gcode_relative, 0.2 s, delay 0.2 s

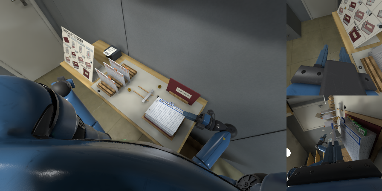R 385 -154 127, 20 97 -16, -6 -15 -99, 4. L 349 601 204, 47 67 -58, 70 -68 -21, 36. Base. Head 17 60. Camera 94 19 742, 48 14 -86, 29 -96 0

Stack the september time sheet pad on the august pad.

T1 G91 G1 X-0.5 Y-0.4 Z-15.7 A1.4 B-0.2 C0.0 S0.1
